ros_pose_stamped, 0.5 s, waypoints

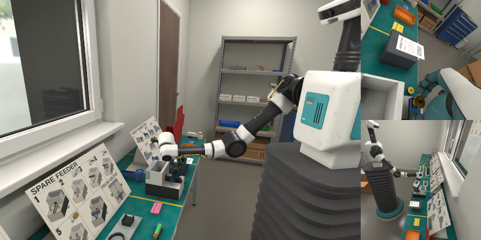R 440 -417 874, 1 0 -100, -74 -68 -1, 34, tips 15 22 125, 24 71 125, 7 71 125, -10 40 66, -22 39 59. Base. Camera 619 530 1424, -19 -94 -27, -98 19 4
pose: {position: {x: 0.4404, y: -0.4169, z: 0.8741}, orientation: {x: -0.915, y: 0.403, z: -0.005, w: 0.001}}
gripper: {position: 0.0341}
thumb: {thumb_x: 0.0150, thumb_y: 0.0221, thumb_z: 0.1248}
index: {index_x: 0.0236, index_y: 0.0714, index_z: 0.1254}
middle: {middle_x: 0.0066, middle_y: 0.0710, middle_z: 0.1251}
ring: {ring_x: -0.0098, ring_y: 0.0401, ring_z: 0.0657}
little: {little_x: -0.0217, little_y: 0.0393, little_z: 0.0595}
base: {forward: 0.0000, left: 0.0000, turn_left: 0.000}

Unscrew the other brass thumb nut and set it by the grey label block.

pose: {position: {x: 0.4394, y: -0.4163, z: 0.8763}, orientation: {x: -0.883, y: 0.470, z: -0.001, w: -0.002}}
index: {index_x: 0.0240, index_y: 0.0719, index_z: 0.1254}
middle: {middle_x: 0.0066, middle_y: 0.0712, middle_z: 0.1252}
ring: {ring_x: -0.0099, ring_y: 0.0402, ring_z: 0.0651}
little: {little_x: -0.0213, little_y: 0.0393, little_z: 0.0588}
base: {forward: -0.0002, left: 0.0000, turn_left: 0.000}
